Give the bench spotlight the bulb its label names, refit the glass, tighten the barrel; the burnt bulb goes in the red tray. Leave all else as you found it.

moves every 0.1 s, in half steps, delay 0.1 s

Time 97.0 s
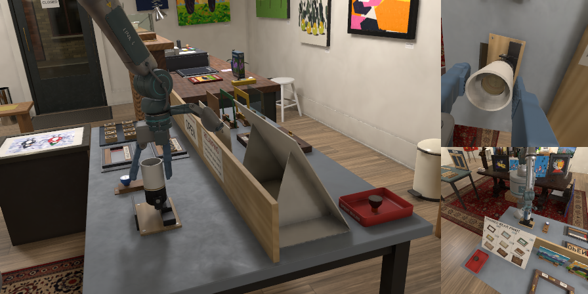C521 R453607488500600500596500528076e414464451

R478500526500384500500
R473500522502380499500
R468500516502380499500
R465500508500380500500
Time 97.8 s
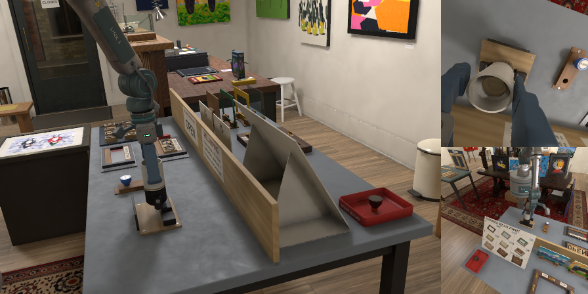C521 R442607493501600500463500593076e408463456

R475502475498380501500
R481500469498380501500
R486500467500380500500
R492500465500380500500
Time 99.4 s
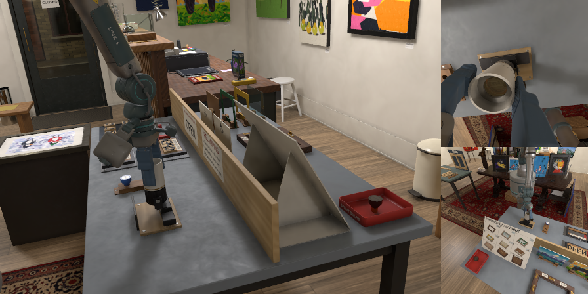C521 R444607479499600500485500401066e412459449

hold
hold
R495500498502516499500
R487502501502542499500
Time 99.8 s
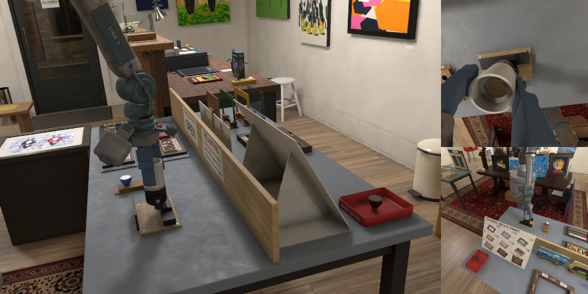C521 R444607479499600499484499401065e412459449

R480502504502574499500
R475502509502598499500
R475502516502612499500
R477502520502616499500
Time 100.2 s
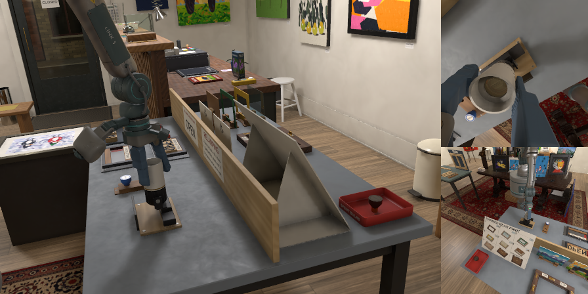C521 R440607480500600499435499424065e410458451

R483502523504616500500
R488502527504616500500
R495502528504616498500
R500502530504616498500
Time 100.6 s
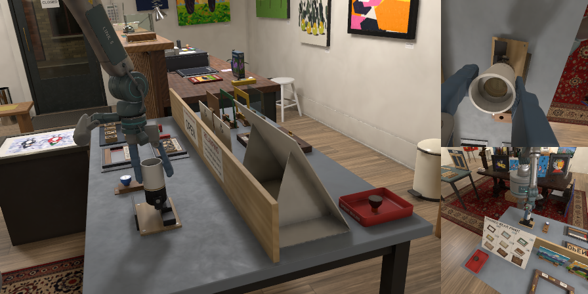C521 R438607485499600498400499496065e408459453

R507502528504616498500
R512502525503616496500
R519502522503616496500
R523500517503616496500
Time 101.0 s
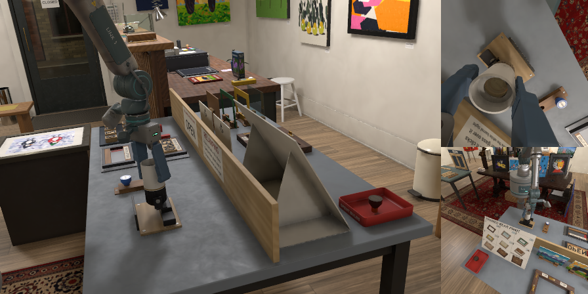C521 R440607491499600499429500570065e407461455

R527500512501616497500
R529500507501616497500
R530500500501616497500
R528500493501614497500
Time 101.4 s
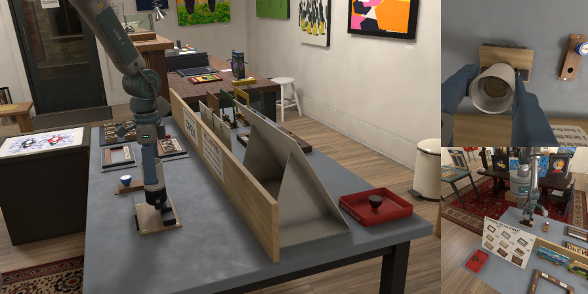C521 R445607493499600500503500600065e409463455

R527500487499614498500
R524500482499616498500
R521500477499616498500
R517500472499616498500
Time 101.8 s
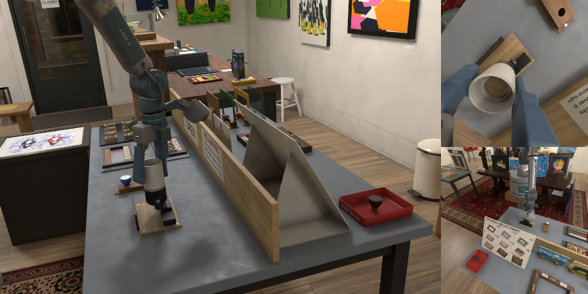C521 R450607491499600501575500566065e412464454

R510500472498606501500
R504500475498588501500
R501500481498560501500
R499500489498530501500
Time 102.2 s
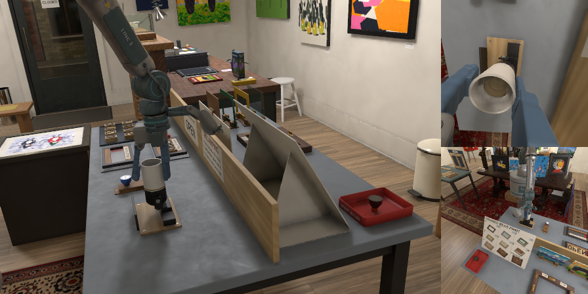C521 R452607486500600501600500503065e414464451

R499500494
hold
hold
R498500496498498501511
hold
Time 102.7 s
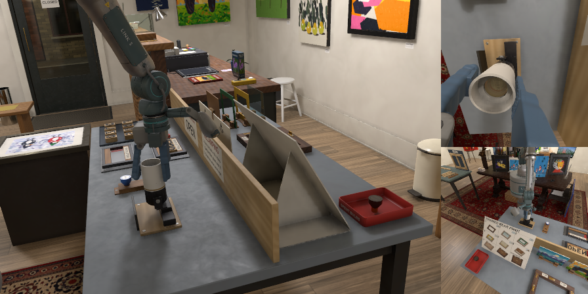C521 R452607486500600500600500495065e414463451

hold
hold
R500502500500494500500
R504502503500484500500
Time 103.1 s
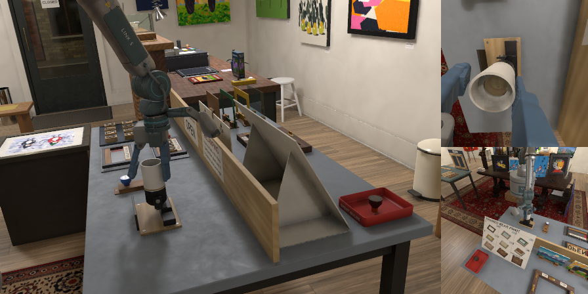C521 R452607485500600500600500496076e414463451

R505500509500464500500
R500500516500436500500
R490502524500410500500
R483502528499392498500
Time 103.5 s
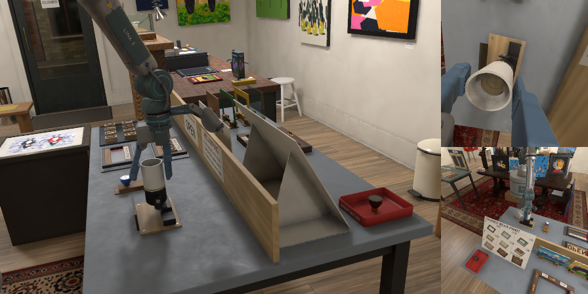C521 R453607488499600500596501528076e414464451

R478500526501382497500
R473500522502380499500
R469500515500380500500
R466500509500380500500
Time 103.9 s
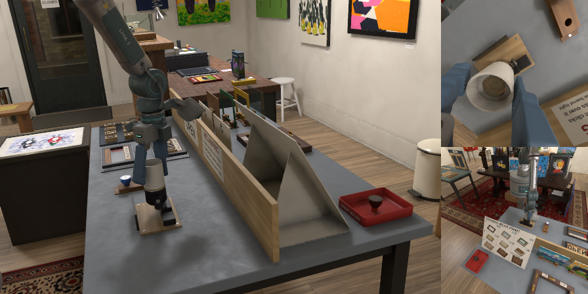C521 R449607493500600500545500589076e411465455

R464500501500380500500
R463502495500380500500
R466502489500380500500
R471502480500380500500
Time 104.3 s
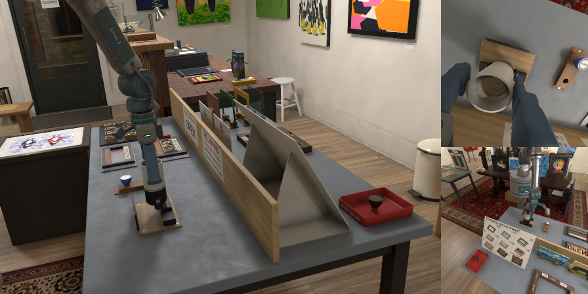C521 R442607493501600500463501593076e408463456

R477500474498380501500
R479500470498380501500
R487500468498380501500
R492502465498380501500
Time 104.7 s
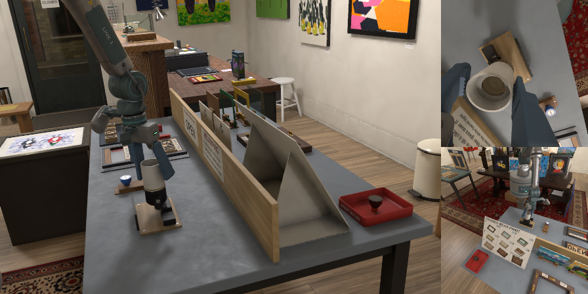C521 R437607489501600500406500534076e406460455

R500502463500380500500
R506502465500380500500
R512500468497380499500
R520500473497380499500
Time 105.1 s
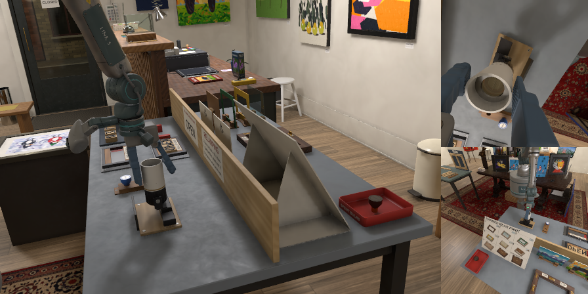C521 R438607482500600501412500453076e408458452

R522502479499386498500
R525502484499396498500
R520500491499420498500
R512500500499452498500
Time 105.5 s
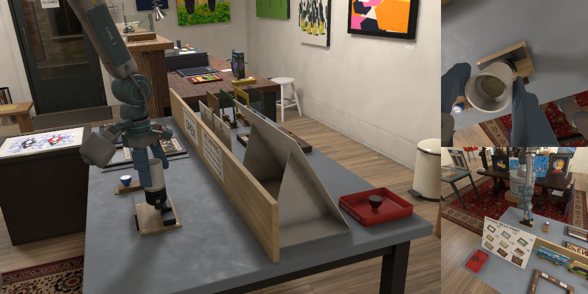C521 R443607478500600501470501405076e411458449

R505502504500478500469
hold
hold
R497500499499502498500
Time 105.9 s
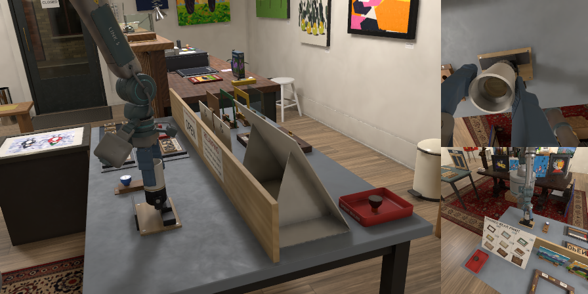C521 R444607479499600500485500401066e412459449

hold
hold
R493502499502516499500
R487502501502546499500
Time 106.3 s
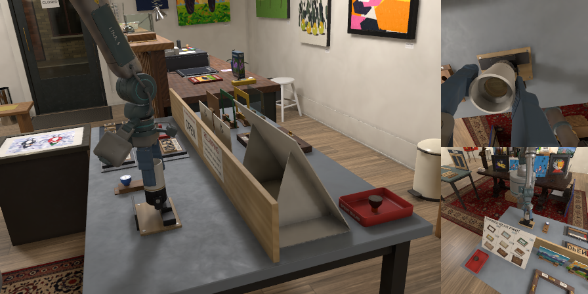C521 R444607479499600499484499401065e412459449

R480502504502578499500
R475502512502602499500
R475502516502616499500
R479502523504620498500
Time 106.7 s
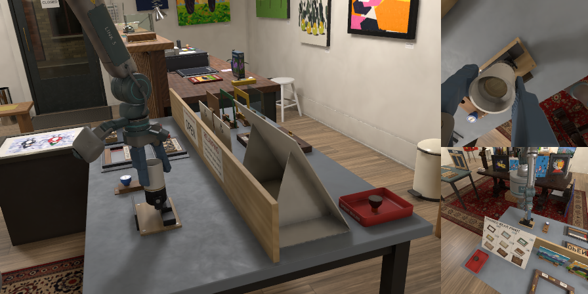C521 R440607480500600499432499427065e410459451

R483502528504622500500
R490502531504622500500
R497502531504622498500
R503502530504622498500
